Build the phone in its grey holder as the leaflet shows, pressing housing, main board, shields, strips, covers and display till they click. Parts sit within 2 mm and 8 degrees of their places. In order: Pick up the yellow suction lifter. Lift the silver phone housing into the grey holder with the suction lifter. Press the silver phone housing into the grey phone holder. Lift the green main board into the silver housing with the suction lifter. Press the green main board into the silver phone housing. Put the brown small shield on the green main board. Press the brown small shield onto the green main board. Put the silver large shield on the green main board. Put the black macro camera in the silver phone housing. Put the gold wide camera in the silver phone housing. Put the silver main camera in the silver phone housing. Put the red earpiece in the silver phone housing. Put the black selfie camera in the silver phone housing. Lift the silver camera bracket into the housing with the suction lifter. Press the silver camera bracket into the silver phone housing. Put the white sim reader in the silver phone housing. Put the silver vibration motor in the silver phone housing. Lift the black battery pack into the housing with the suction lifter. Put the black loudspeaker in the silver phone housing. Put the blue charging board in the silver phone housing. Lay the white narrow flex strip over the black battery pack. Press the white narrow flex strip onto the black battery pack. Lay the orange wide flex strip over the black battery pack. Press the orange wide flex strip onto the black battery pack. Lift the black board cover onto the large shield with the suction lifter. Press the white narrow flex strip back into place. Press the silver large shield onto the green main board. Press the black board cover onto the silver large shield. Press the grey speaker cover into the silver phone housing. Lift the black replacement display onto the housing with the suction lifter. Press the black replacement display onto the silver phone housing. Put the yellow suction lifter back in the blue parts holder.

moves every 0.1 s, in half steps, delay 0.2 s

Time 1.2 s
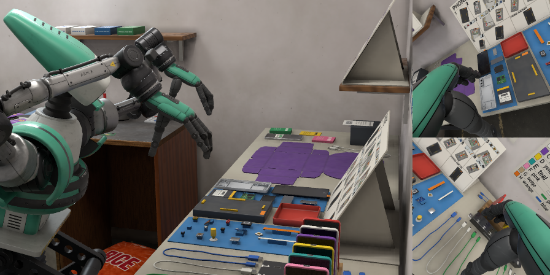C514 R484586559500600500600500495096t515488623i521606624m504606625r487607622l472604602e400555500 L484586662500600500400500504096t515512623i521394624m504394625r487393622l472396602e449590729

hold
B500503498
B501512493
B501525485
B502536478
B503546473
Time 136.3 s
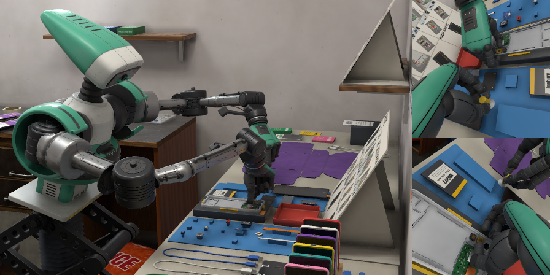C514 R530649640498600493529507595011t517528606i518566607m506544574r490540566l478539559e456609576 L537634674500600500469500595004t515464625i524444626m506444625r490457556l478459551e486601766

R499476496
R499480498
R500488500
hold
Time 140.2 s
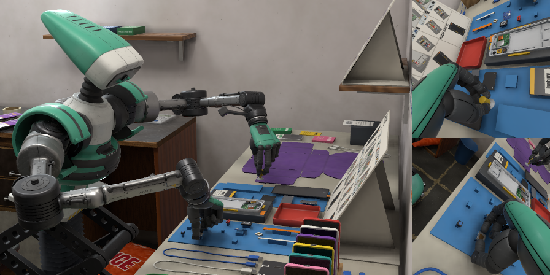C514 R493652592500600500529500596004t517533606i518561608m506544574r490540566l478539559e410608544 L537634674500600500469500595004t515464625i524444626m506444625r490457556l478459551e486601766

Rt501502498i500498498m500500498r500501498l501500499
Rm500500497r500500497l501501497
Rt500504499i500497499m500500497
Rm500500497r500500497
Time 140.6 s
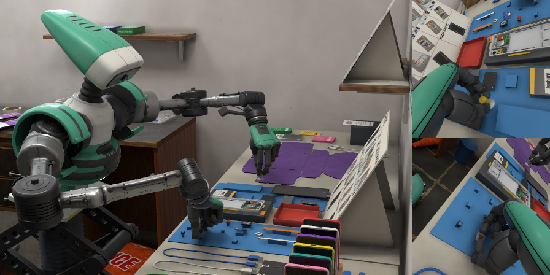C514 R493652592500600500529500596004t518532606i518559607m506544574r490540566l478539559e410608544 L537634674500600500469500595004t515464625i524444626m506444625r490457556l478459551e486601766

Ri501496499m500500497r500500497l500500498 Lt500488497i498508497
Ri501496498m500500497l500500498
R500496500m500500497r500500497l500500498
R498484501
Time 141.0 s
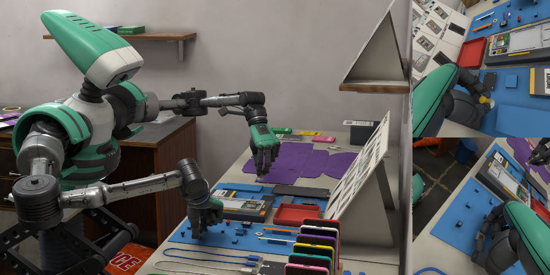C514 R493652592500600500529500596004t518533606i518559608m506544569r490540561l479540555e410608544 L537634674500600500469500595005t514464625i524445626m506444625r490457556l478459551e486601766

R499468503m500500497r500501498l500501498
R501458502
R504456505 Lt502488496
R519462521m500501499r499501499
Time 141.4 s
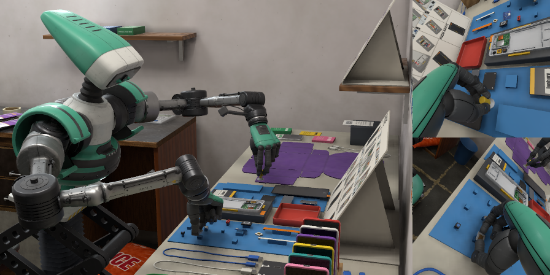C514 R493649592500600500529500596004t518533607i519559608m506544566r490540559l479540554e410608544 L537634674500600500469500595004t514464625i524445626m506444626r490457556l478459551e486601766

R539472542502500499500
R557486559504500499500e569506520
R564496568e576506528
R567498573502502499500e578508534
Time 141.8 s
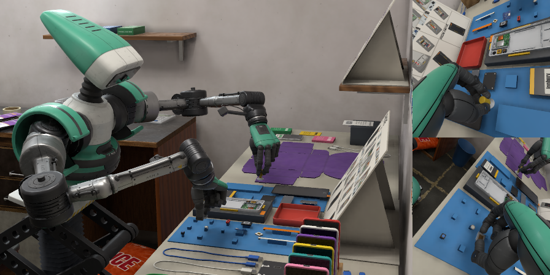C514 R497641597501600500529499596004t518533607i519559608m506545564r490541558l478541553e416607546 L537634674500600500469500595004t514464625i524445626m506444626r490457556l478459551e486601766

R567498573504502499500e575506539
R567500573503502497500
R567498573503502497500
R567500573503502497500
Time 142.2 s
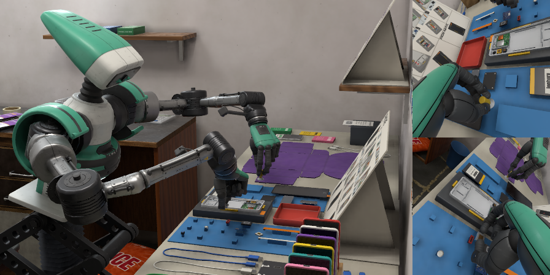C514 R513640614500600503530497595004t518533607i519559608m506545564r490542558l478541552e437609556 L537634674500600500469500595004t514464625i524445626m506444626r490457556l478459551e486601766

R567502571503500497500
R564506568503500497500 Lt503488496
R557512561503502497500e549496554
R536528539
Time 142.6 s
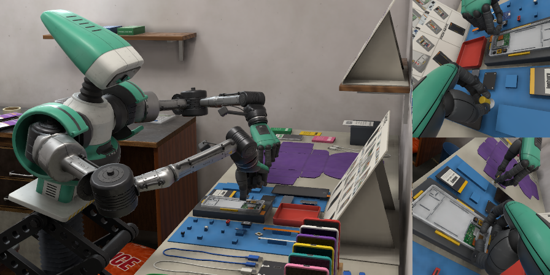C514 R527640630501600505530494595004t518533607i519559608m506545564r490542558l478541552e451609569 L537634674500600500469500595004t514464625i524445626m506444626r490457556l478459551e486601766

R512536513
R502526499
hold
R500500500
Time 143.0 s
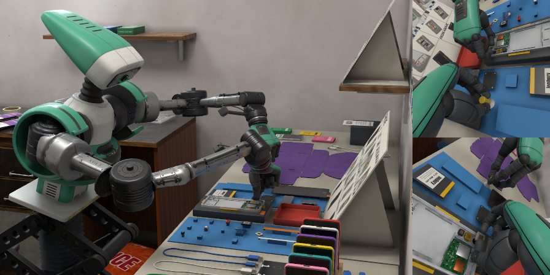C514 R534646638502600506531493595004t518533607i519559608m506545564r490542558l478541552e455610574 L537634674500600500469500595004t514464625i524445626m506444625r490457556l478459551e486601766

hold
R500500500
R499504498
R499508498500498500500
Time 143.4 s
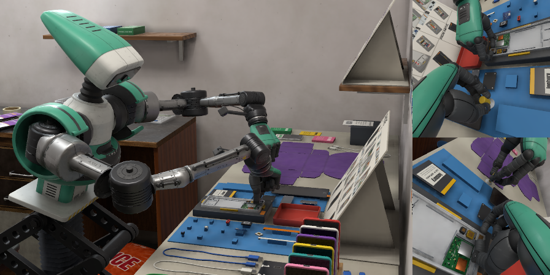C514 R534647637502600506531493595004t518533607i519559608m506545564r490542558l478541552e454611573 L537634674500600500469500595004t514464625i524445626m506444625r490457556l478459551e486601766

R500506500
hold
hold
Rt499502499i500497499
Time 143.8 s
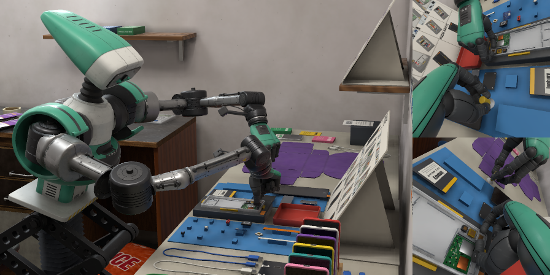C514 R534648637502600506530493595004t518533607i519559608m506545564r490542558l478541552e454612574 L537634674500600500469500595004t514464625i524445626m506444625r490457556l478459551e486601766

Rt500501500i500499500
Rt500499500i500501500
Rt500498500i500502500
Rt500497500i500503500
Rt500497500i500503500
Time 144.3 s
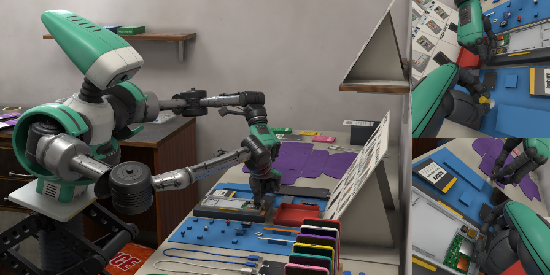C514 R534648637502600506530493595005t518532607i518560608m506545564r490542558l478541552e454612574 L537634674500600500469500595004t514464625i524445626m506444625r490457556l478459551e486601766

R498500501t500497500i500504500
hold
Rt500499500
hold
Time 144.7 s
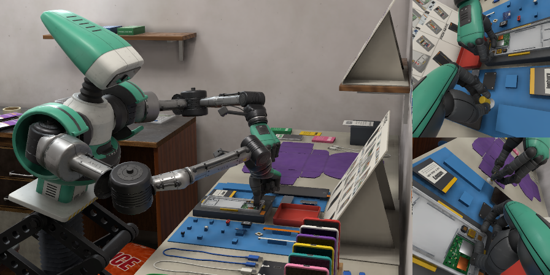C514 R534648637502600506530493595010t518529606i518563607m506545564r490542558l478541552e454612574 L537634674500600500469500595004t514464625i524445626m506444625r490457556l478459551e486601766

R500498500i499499500
R500486500i500499500
R499474498500502500500i499500500m500500501r500500501l500500501
R494474494500510500500t500501500i500501500m500499505r500500502l500499504
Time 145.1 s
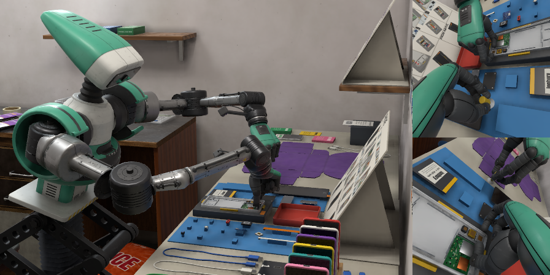C514 R534648637502600506530493595011t518528606i518564608m506545564r490542558l478541552e454612574 L537634674500600500469500595004t514464625i524445626m506444625r490457556l478459551e486601766

R488482489500522500500m500500506
R482490485500530500500m500500506r501497504l500500503
R481498481502534499500m500500505r500498504l500500502
R481500481502536499500m500499504 Lt504488496m500506497
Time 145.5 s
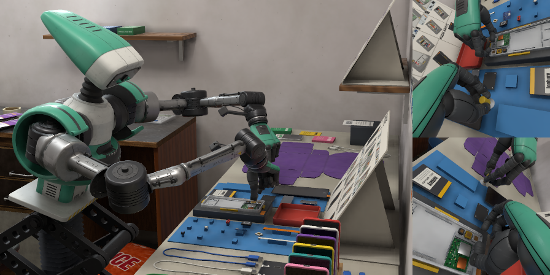C514 R532643635503600506544493590010t518529606i518565608m506544570r490541561l478540556e451610569 L537634674500600500469500595004t514464625i524445626m506444625r490457556l478459551e486601766

R479500481500536500500m500500502r500500502l500500501e466490465
R479498481499536498500m500500501r500500502l501500501e466486467
R479498481501536497500e467490471
R481500481502536499500m500500501r500501501
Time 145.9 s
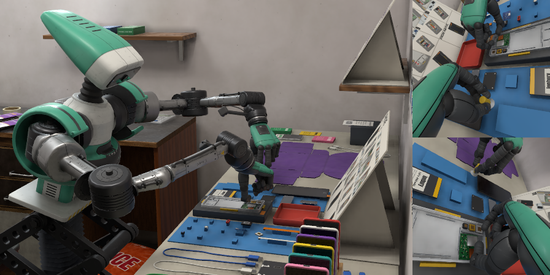C514 R528643631505600505564493577010t518529606i518565608m506544573r490539564l478540558e445609562 L537634674500600500469500595005t515464625i524444626m506444625r490457556l478459551e486601766

R481500481500536500500r500501501l500499501
R481500481500536500500
R481500481500536500500
R482500483500536500500 Lt501488497
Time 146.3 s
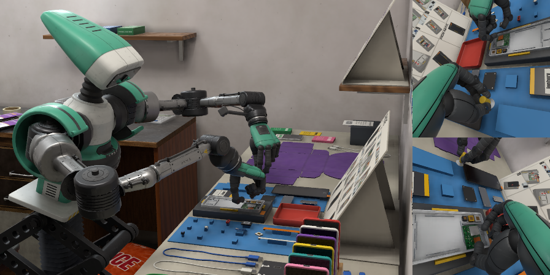C514 R524643626508600504584491554010t518529606i518565608m506544574r490540566l478540559e437608556 L537634674500600500469500595005t516464625i524444626m506444625r490457556l478459551e486601766

R482500483500536500500
R481500481500536500500
R481500481500536500500
R481498481500538500500
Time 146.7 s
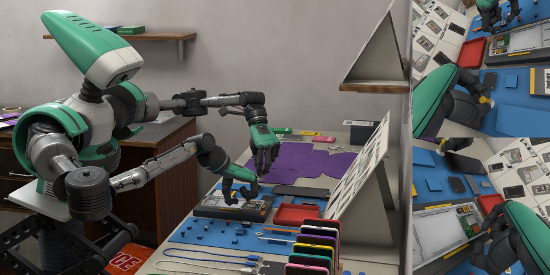C514 R521643623510600502594490532010t518529606i518565608m506544574r490540566l478539559e434607554 L537634674500600500469500595005t515464625i524444626m506444625r490457556l478459551e486601766

R481498481500538500500e494494496
R482500483500536500500e497494497
R482500483500536500500
R482500483500536500500
